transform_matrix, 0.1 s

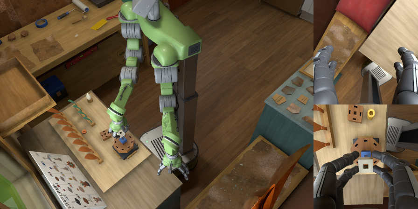R 386 178 212, 4 -16 -99, -97 -23 0, 24, tips 18 -20 147, 18 20 146, -18 21 147, -18 -21 147. L 236 535 189, 8 18 -98, 77 -64 -5, 126, tips 18 74 147, 18 -74 147, -18 -74 147, -18 74 147. Base. Camera 502 1039 1540, -23 -56 -80, -88 46 -6
right matrix: 0.229 -0.973 0.041 0.386 -0.959 -0.232 -0.165 0.178 0.170 -0.001 -0.985 0.212; gripper: 0.024; thumb: 0.018 -0.020 0.147; index: 0.018 0.020 0.146; middle: -0.018 0.021 0.147; ring: -0.018 -0.021 0.147
left matrix: 0.636 0.767 0.085 0.236 0.747 -0.639 0.184 0.535 0.196 -0.054 -0.979 0.189; gripper: 0.126; thumb: 0.018 0.074 0.147; index: 0.018 -0.074 0.147; middle: -0.018 -0.074 0.147; ring: -0.018 0.074 0.147
base: 0.000 0.000 0.000

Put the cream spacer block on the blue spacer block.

right matrix: 0.228 -0.973 0.042 0.386 -0.959 -0.232 -0.164 0.177 0.169 -0.003 -0.986 0.200; gripper: 0.025; index: 0.018 0.020 0.147; middle: -0.018 0.006 0.141; ring: -0.018 -0.005 0.142
left matrix: 0.636 0.767 0.085 0.237 0.746 -0.640 0.184 0.535 0.196 -0.053 -0.979 0.189
